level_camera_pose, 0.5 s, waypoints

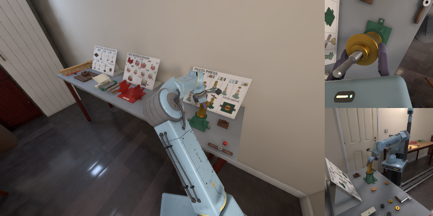R 254 452 540, 46 88 -3, -5 -1 -100, 58. Base. Camera 642, 0 65 76, 100 0 0
R563613385546588497495499400058 B500500500

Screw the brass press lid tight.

R562613386545588486471500404048
